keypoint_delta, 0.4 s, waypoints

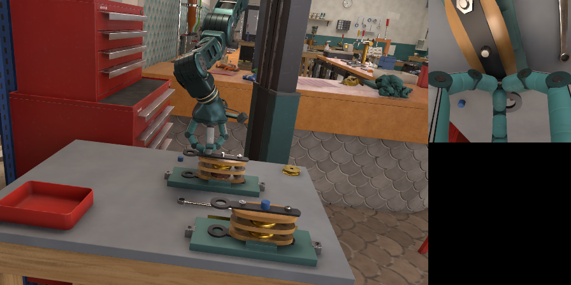R 10 338 881, 0 100 0, -80 0 -59, 8, tips 0 -12 135, 11 6 135, -11 6 135. Base. Camera 1277, 3 33 94, 100 -10 0

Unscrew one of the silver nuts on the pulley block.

R499500500511500484489499518t500496500i503502500m498501500 B500500500
